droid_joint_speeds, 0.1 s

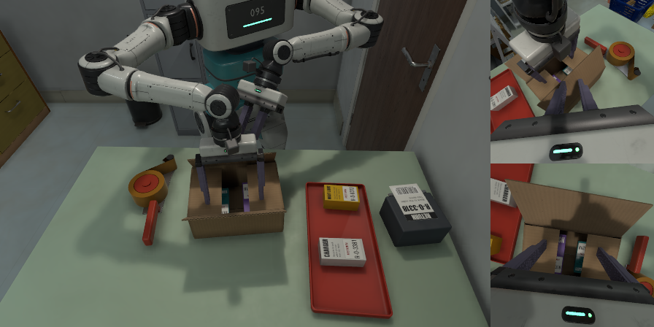R joints 94 53 -98 100 -100 81 -107, 522 -297 112, 19 -9 -98, -43 -90 0, 128. L joints 85 2 -86 96 -116 57 33, 434 -223 180, 28 -61 -75, -91 -42 0, 30. Torso joints 357. Base. Camera 990 -480 736, -64 30 -71, 48 88 -6

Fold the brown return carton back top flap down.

[0.00, -0.01, 0.00, -0.01, 0.00, 0.00, 0.00, 0.00, -0.29, 0.00, -0.14, -0.26, -0.25, -0.41, -0.18, 0.76, -0.001, 0.000, 0.000, 0.00]
